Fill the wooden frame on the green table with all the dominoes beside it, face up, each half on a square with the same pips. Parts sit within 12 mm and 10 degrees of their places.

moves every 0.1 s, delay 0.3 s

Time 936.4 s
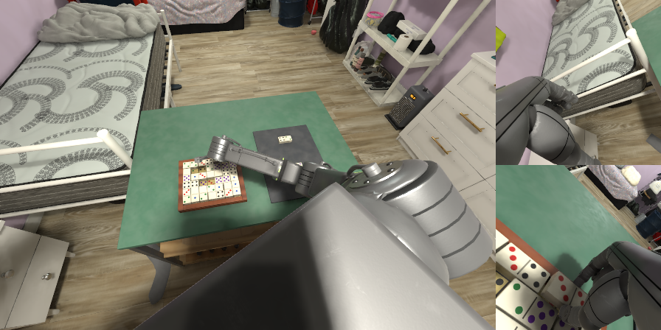C557 R473664363500600501481499598016t513520604i512559606m506538553r492536547l482535542e548615309 L373573257500600500557500418081t513510603i518411604m503410605r489410602l476412586e390550166 E465557

Rt500498500i500502500
Rt500498500i500502500m500500501r500500501l500500501
Rt500498500i500502500m500499504r500500503l501498502
R501498500t500498500m500500505r500499503l500499503
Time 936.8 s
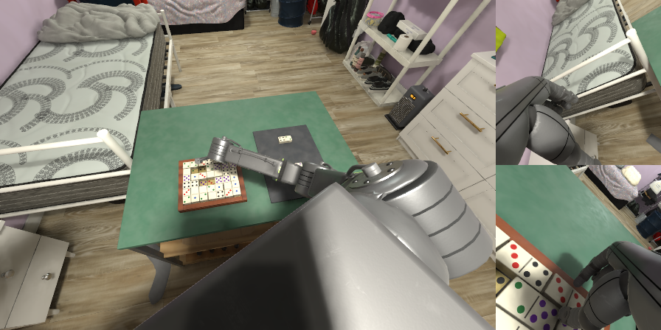C557 R473665363500600501481499598018t513518604i512561606m506538553r492535547l482535542e548615309 L373573257500600500557500418081t513510603i518411604m503410605r489410602l476412586e390550166 E465557

R501489500m500500505r500499506l501498504
R503481501500501500500m500500505l500499505
R513479505500508501500
R525484510499515502500t500498500i500502500m500499503r500500502
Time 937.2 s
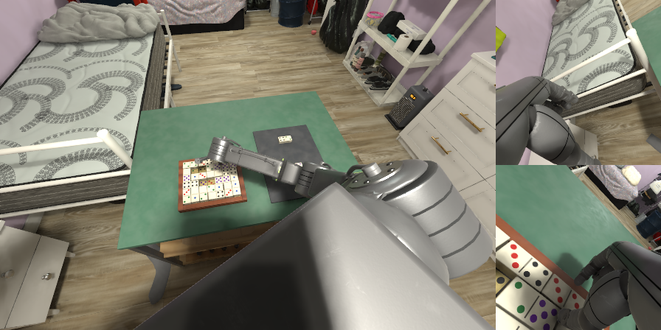C557 R473664363500600501481499598021t512516604i512562606m506538558r492534551l482533546e548615309 L373573257500600500557500418081t513510603i518411604m503410605r489410602l476412586e390550166 E465557

R533490513499520503500t500492500i500508500
R532494514500521503500t500487500i500513500l500500501e517488512
R532497514500521503500t500486500i500514500e525462539
R534498515500522502500e527443553
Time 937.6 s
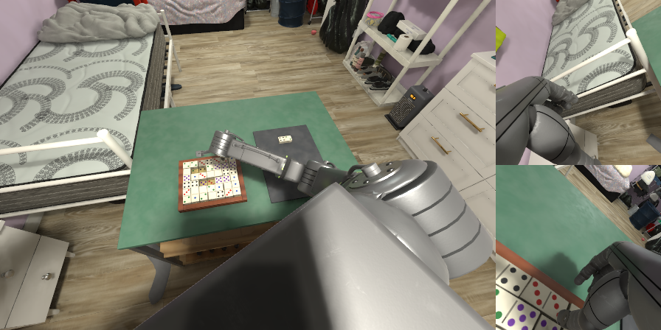C557 R480658365498600500495500600025t512514604i512565606m506536562r492534555l482532549e551615309 L373573257500600500557500418081t513510603i518411604m503410605r489410602l476412586e391550166 E465557

R547501520500528502500e526434553
R561502525500536503500e522437542
R572503529501543504500e519446530
R575504531502546505500e515459519
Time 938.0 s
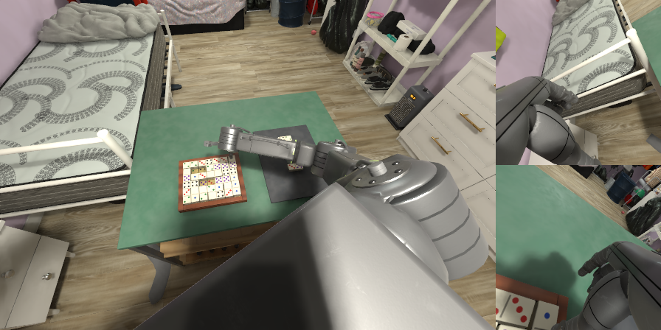C557 R493658371494600502527499596046t512500604i512579606m506536562r492534555l482532550e559600323 L373573257500600500557500418081t513510603i518411604m503410605r489410602l476412586e390550165 E465557

R575506531503547504500e510472511
R573507531503546504500e506484506
R570510529504544503500e501490504
R565512527504542502500e496497503
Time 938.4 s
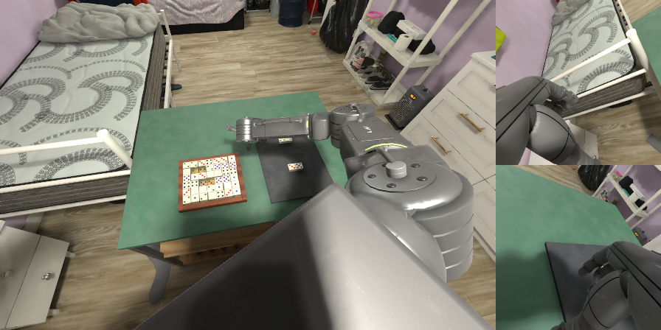C557 R515659381491599508568500574046t512500604i512579606m506536562r492534555l482532550e565584331 L373573257500600500557500418081t513510603i518411604m503410605r489410602l476412586e390551166 E465557

R554513522504535501500e491503502
R542513517503528501500
R527510511502517500500
R514506505
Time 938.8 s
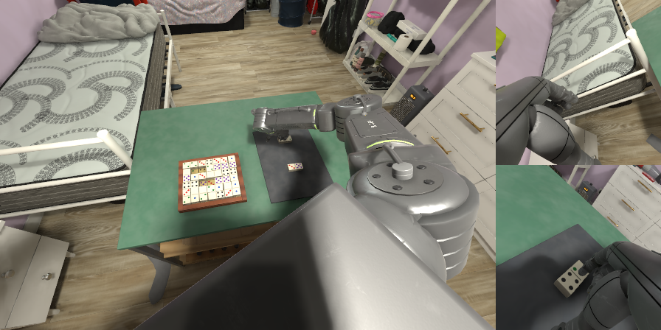C557 R537663391494599516595501532046t512500604i512579606m506536562r492534555l482532550e565582332 L373573257500600500557500418081t513510603i518411604m503410605r489410602l476412586e390551165 E465557

hold
hold
hold
hold
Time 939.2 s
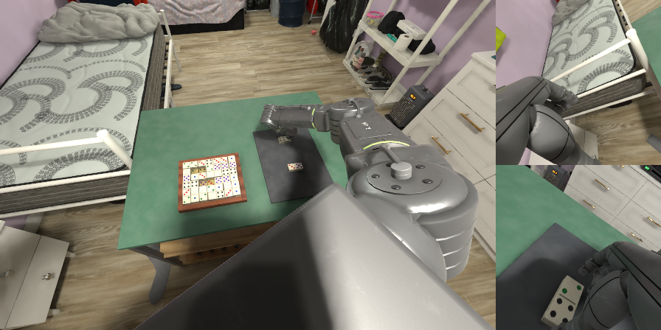C557 R544666394496598518599501517046t512500604i512579606m506536562r492534555l482532550e563584332 L373573257500600500557500418081t513510603i518411604m503410605r489410602l476412586e390551165 E465557

hold
R500499499
R499499499
R500499499500501500500
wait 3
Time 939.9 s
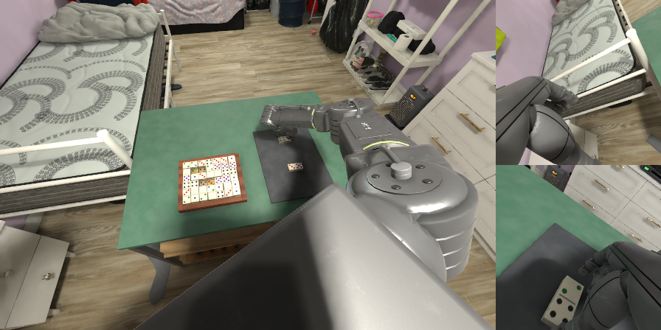C557 R544666394497598518599500517046t512500604i512579606m506536562r492534555l482532550e563584332 L373573257500600500557500418081t513510603i518411604m503410605r489410602l476412586e390551165 E465557

R500506499
R501511499501499500500t500503500i500499500
R501512500t500505500i500493500
R501508500t500505500i500491500
R501504499t500504500i500497500
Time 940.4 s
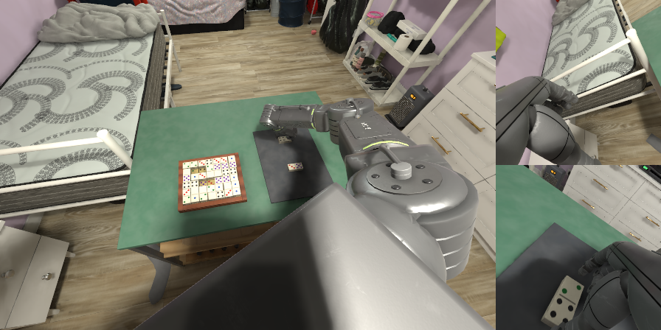C557 R544668394497598518599500516045t512500604i512579606m506536562r492534555l482532550e562585332 L373573257500600500557500418081t513510603i518411604m503410605r489410602l476412586e390551165 E465557

Rt500501500i500501500
Rt501506500i501496500m500500499r500500499l501501499
R500500500t500510500i501490500m500500497r500500497l501500498
Rt500512500i501488500l501500498
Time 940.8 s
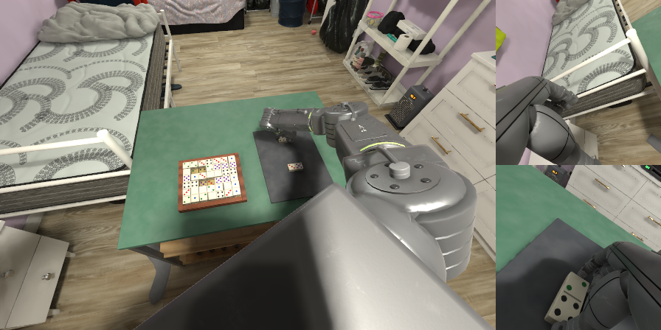C557 R544670394497598519599500517039t512504604i512574606m506536562r492534555l482532550e561586331 L373573257500600500557500418081t513510603i518411604m503410605r489410602l476412586e390551165 E465557

Rm500500497l500500498
R499498499500499500500t501513500i501487500m500500497r500500498l500500498
R494492496500493501500r500500498
R487483493499485503500m500500497r500500498l501501498
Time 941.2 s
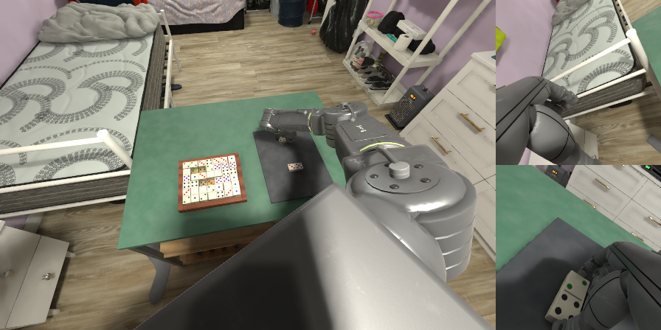C557 R544670394497598519599500517037t512505604i513573606m506536559r492534553l483533548e561586331 L373573257500600500557500418081t513510603i518411604m503410605r489410602l476412586e390551165 E465557

R477471488498474506500
R468464484497465508500m500500497r500500498l500500498
R462470482496459508500
R460482481495457508500e520482498
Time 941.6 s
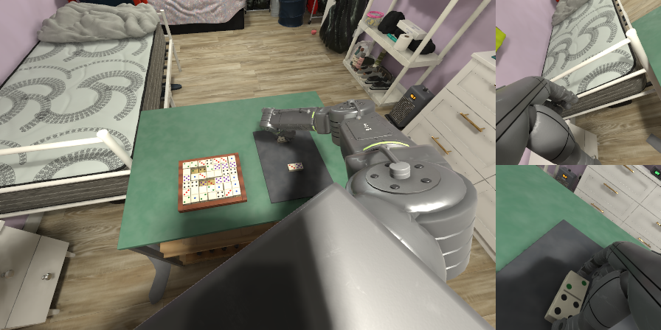C557 R538664392489598516593504537037t513505605i513573606m506537555r492534550l483534545e567583331 L373573257500600500557500418081t513510603i518411604m503410605r489410602l476412586e390551165 E465557

R459492482494457506500i500488499m500501499r499501498l500501499
R459496482493457506500
R459496482494457504500
R459495482494458504500
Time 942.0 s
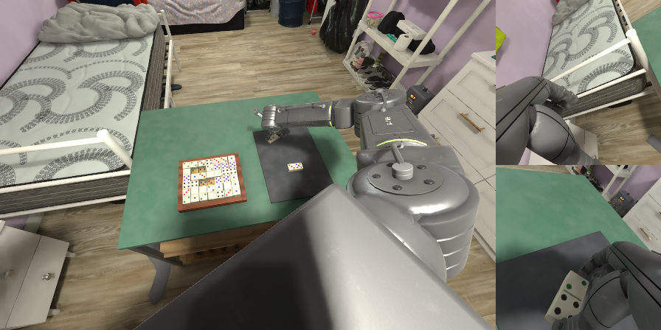C557 R524658385477597501563514576037t513505605i513573606m506537553r492534548l482534544e575576330 L373573257500600500557500418081t513510603i518411604m503410605r489410602l476412586e390551166 E465557

R458493482495458502500
R457493481496458502500
R456493481497458501500e486496508
R457494481498458501500e482497509
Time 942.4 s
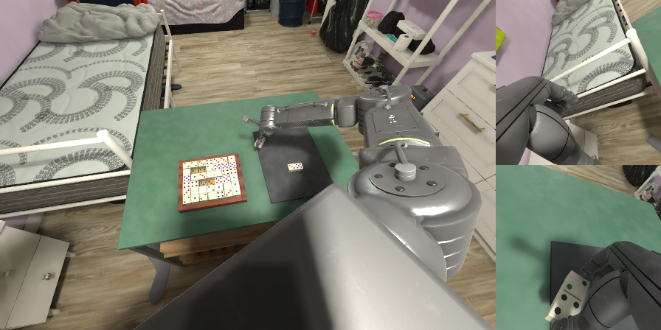C557 R510656378478596482518522596038t513505605i512573605m506537553r491534548l482534543e575575331 L373573257500600500557500418081t513510603i518411604m503410605r489410602l476412586e390551165 E465557

R457494482499459501500e478498510
R457496481501459501500e477500509
R457497480502459501500
R457499480503459502500
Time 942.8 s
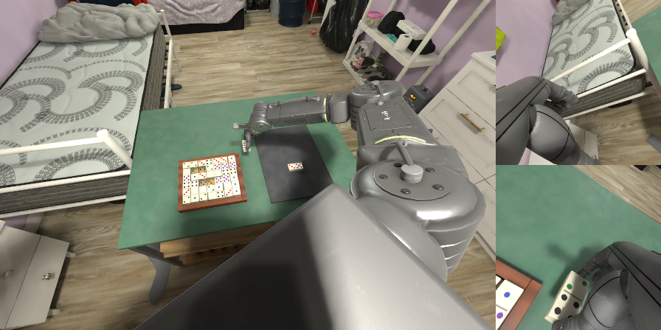C557 R495655372489595472470524592038t513505605i512573605m506537553r491534548l482534543e570574333 L373573257500600500557500418081t513510603i518411604m503410605r489410602l476412586e390550165 E465557

R457499480503460503500
R458501480504460504500
R458502479504461505500
R459504479504460506500
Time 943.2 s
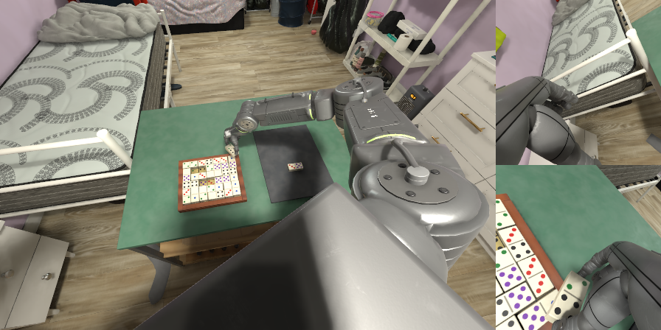C557 R480654365501596472430521568038t513505605i512573605m506537553r491534548l482534543e561574336 L373573257500600500557500418081t513510603i518411604m503410605r489410602l476412586e390550165 E465557

R459505479503461508500
R460507480503461509500
R462509481502463509500
R465511482502465509500
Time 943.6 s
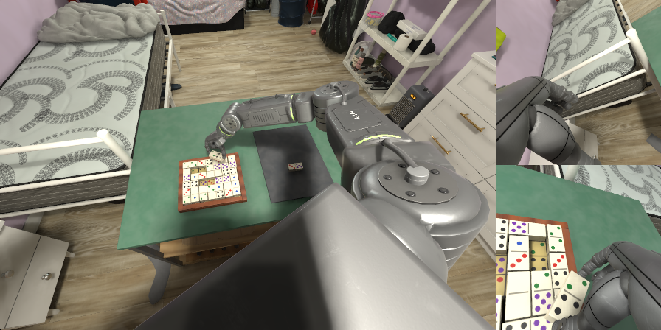C557 R466656358506597478405512529038t513505605i512573605m506537553r491534548l482534543e550579337 L373573257500600500557500418081t513510603i518411604m503410605r489410602l476412586e390550165 E465557

R471512485501472507500
R478514488500478506500
R488510493500487504500
hold
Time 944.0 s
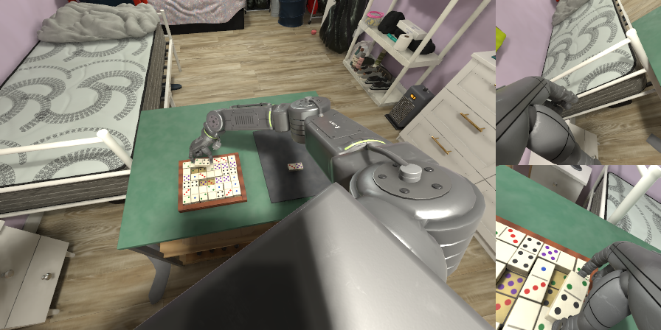C557 R455659353505598481400504494038t513505605i512573605m506537553r491534548l482534543e536587333 L373573257500600500557500418081t513510603i518411604m503410605r489410602l476412586e391550165 E465557

R500501499
hold
hold
hold
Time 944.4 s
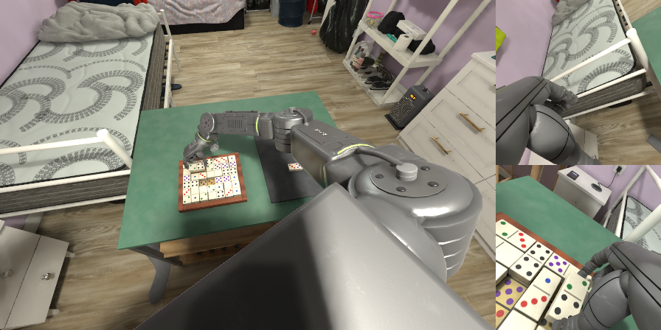C557 R451662351504598481402500482038t513505605i512573605m506537553r491534548l482534543e530590331 L373573257500600500557500418081t513510603i518411604m503410605r489410602l476412586e391550165 E465557

Rt499513499r500501499l500501499
R502499500
hold
hold
hold
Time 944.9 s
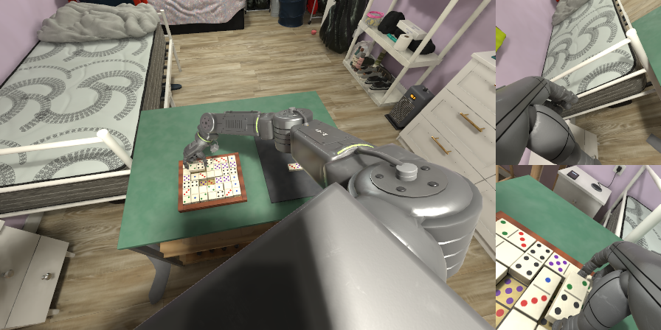C557 R452662351504598481402500482037t512505604i512573605m506537553r492535547l482535543e530590331 L373573257500600500557500418081t513510603i518411604m503410605r489410602l476412586e391550165 E465557

R503501498500501499500
R503502497
R503502497499501499500t502512500r500501500
R502501498
R501502499
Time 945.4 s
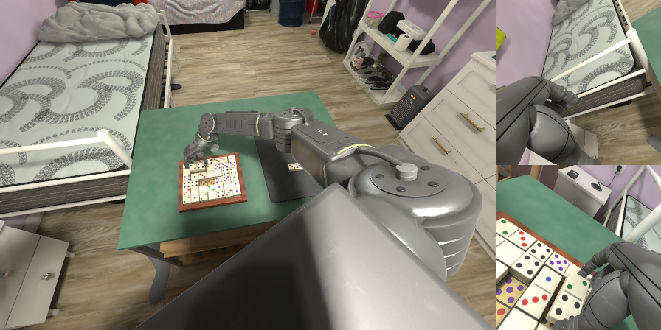C557 R452663351504598481401501483037t511505604i512573605m506537553r492535547l482535543e531590331 L373573257500600500557500418081t513510603i518411604m503410605r489410602l476412586e391550165 E465557

R501503500t501510500i501491500
R501504500t500503500i500497500
R501503499t499500500i500501500
R501502499t500499500i500501500
